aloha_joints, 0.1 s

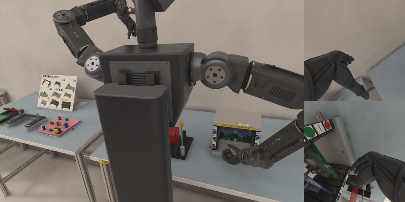R joints 1 78 -81 111 -105 -31 -29, 274 -265 945, 79 62 6, 0 10 -99, 15, tips 13 26 105, 18 53 105, 3 53 105, -11 54 102, -23 55 92. L joints -33 127 54 93 102 -70 34, 544 299 1438, 0 0 -100, -100 0 0, 81, tips 13 10 103, 18 -89 104, 3 -89 105, -11 -90 102, -24 -88 86. Torso joints 920. Base. Camera -557 -259 1559, 84 36 -40, 36 -93 -9
[-0.574, 2.212, 0.947, 1.619, 1.774, -1.230, 0.590, 1.00, 0.013, 0.010, 0.103, 0.018, -0.089, 0.104, 0.003, -0.089, 0.105, -0.011, -0.090, 0.102, -0.024, -0.088, 0.086, 0.016, 1.364, -1.406, 1.934, -1.826, -0.547, -0.507, 0.18, 0.013, 0.026, 0.105, 0.018, 0.053, 0.105, 0.003, 0.053, 0.105, -0.011, 0.054, 0.102, -0.023, 0.055, 0.092, 0.920, 0.000, 0.000, 0.000]

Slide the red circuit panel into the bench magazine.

[-0.573, 2.212, 0.947, 1.620, 1.773, -1.230, 0.591, 1.00, 0.013, 0.010, 0.103, 0.018, -0.089, 0.104, 0.003, -0.089, 0.105, -0.011, -0.090, 0.102, -0.024, -0.088, 0.086, 0.127, 1.339, -1.481, 1.942, -2.134, -0.400, -0.126, 0.19, 0.012, 0.026, 0.105, 0.018, 0.053, 0.105, 0.003, 0.053, 0.105, -0.011, 0.054, 0.102, -0.023, 0.055, 0.091, 0.920, 0.000, 0.000, 0.000]
